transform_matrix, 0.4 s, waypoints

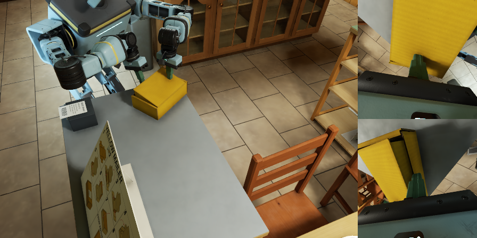R 421 -75 87, 34 0 -94, -94 -2 -34, 0. L 515 17 103, 0 0 -100, -100 -4 0, 0. Base. Camera 1200 -835 946, -41 56 -72, 81 59 -1
right matrix: 0.015 -0.942 0.336 0.421 -1.000 -0.017 -0.001 -0.075 0.006 -0.336 -0.942 0.087; gripper: 0.000
left matrix: 0.037 -0.999 0.001 0.515 -0.999 -0.037 0.001 0.017 -0.001 -0.001 -1.000 0.103; gripper: 0.000
base: 0.000 0.000 0.000

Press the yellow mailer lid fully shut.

right matrix: 0.015 -0.941 0.337 0.393 -1.000 -0.016 -0.001 -0.096 0.006 -0.337 -0.942 0.123
left matrix: 0.037 -0.999 -0.002 0.516 -0.999 -0.037 0.002 0.018 -0.002 0.002 -1.000 0.083
